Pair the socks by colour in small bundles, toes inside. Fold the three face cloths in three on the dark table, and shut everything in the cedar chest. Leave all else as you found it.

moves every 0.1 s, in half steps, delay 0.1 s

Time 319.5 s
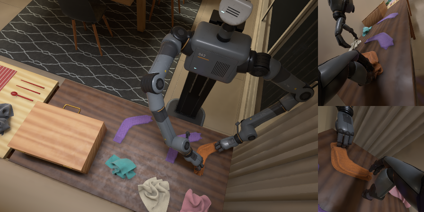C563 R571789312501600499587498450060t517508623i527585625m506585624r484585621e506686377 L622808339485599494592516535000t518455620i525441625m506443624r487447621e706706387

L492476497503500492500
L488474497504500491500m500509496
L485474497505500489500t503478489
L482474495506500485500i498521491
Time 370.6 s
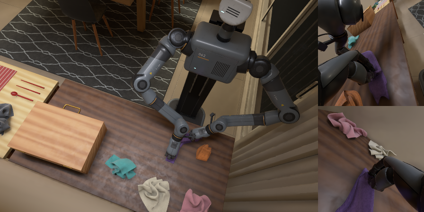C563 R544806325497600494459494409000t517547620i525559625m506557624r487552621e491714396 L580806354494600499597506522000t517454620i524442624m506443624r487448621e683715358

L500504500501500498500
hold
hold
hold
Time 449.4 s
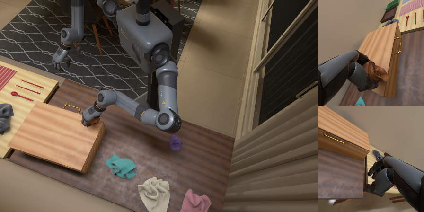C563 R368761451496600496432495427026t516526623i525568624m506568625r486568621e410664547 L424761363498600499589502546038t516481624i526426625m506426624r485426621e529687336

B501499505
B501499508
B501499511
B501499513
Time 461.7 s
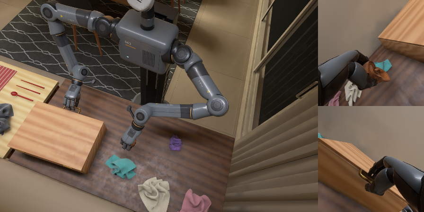C563 R390778389486587452474450417023t517527623i525566625m506567624r486566621e375681483 L477761331499600499558502582026t517474623i525432625m506431624r486432621e581687355

R501514503
R501510503
R501506503
hold
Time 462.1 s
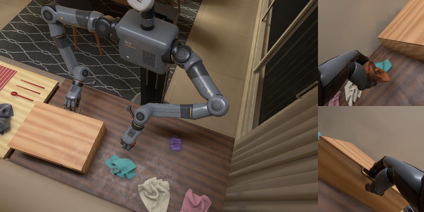C563 R390780389486586451474449418023t517527623i525566625m506567624r486566621e375682482 L477761331499600499558502582026t516475623i525432625m506431624r486432621e581687355

hold
R501504503 Lt500499500
R501508503 Lt501499500
R501510503
R501512503
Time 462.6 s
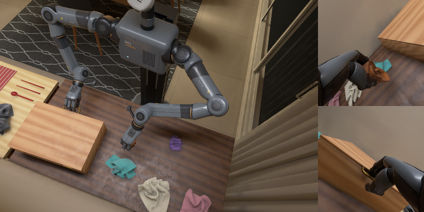C563 R390781389485586451474449418023t517527623i525566625m506567624r486566621e375683482 L477761331499600499558502582026t517474623i525432625m506431624r486432621e581687355

R499512504
R499510502
hold
R499504502m500501501
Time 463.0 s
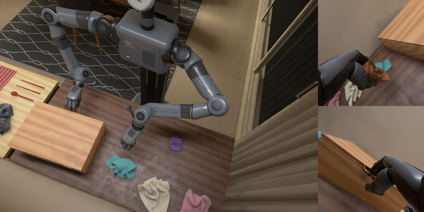C563 R390782390485586451474449418022t517527623i525566625m506565624r486566621e375684481 L477761331499600499558502582026t517474623i525432625m506431624r486432621e581687355

hold
hold
R498502499t500502500i500497500m500498500r500497500
Rt500503500i500498500m500499500r501494500
R499502497t501513497i499493498m500497499
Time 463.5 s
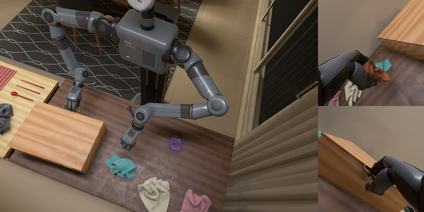C563 R389782389485586451474449418019t517529623i525565625m506563624r486563621e375684481 L477761331499600499558502582026t517474623i525432625m506431624r486432621e581687355

R499502497t503524492i499487496m500494498r500495500
R499502497t504529488i499484494m500492497
Ri499488496m500493498r500497500
Rt502511495i499491497r500497500
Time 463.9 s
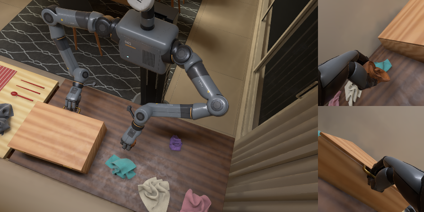C563 R389783388485586451474449418000t518548618i524557622m506556622r486558621e375685481 L477761331499600499558502582026t517474623i525432625m506431624r486432621e581687355

Rt499486506i500505503m500503503 Lt499500500
Rt499484505i500502502m500500502r500495500
Ri500500502m500498502r500495500
Ri500496500
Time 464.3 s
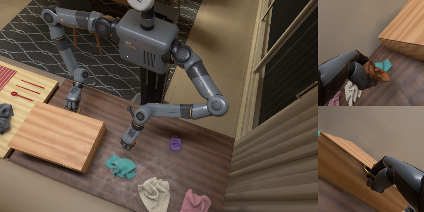C563 R389783388486586451474449418006t517535623i525559625m506556624r487553621e375685481 L477761331499600499558502582026t516475624i525432625m506431624r486432621e581687355

Ri499495500m500496500
Rt500500501m500500499
Rt501510498i500495498m500498499 Lt501499500
Rt500502500i500496499m500498500
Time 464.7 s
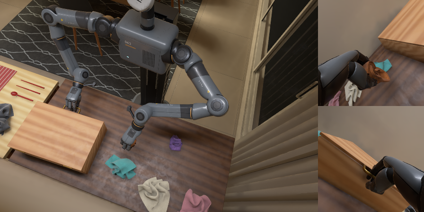C563 R389783388486586451474449418002t517535623i524554625m506553624r487552621e375685481 L477761331499600499558502582026t516475624i525432625m506431624r486432621e581687355

Rt500504501i500499500m500498501
R501498503t500501501i500501500
R501494503503500499500t500504500i500501500
R501490503t500504499i500497499m500499499r500498500
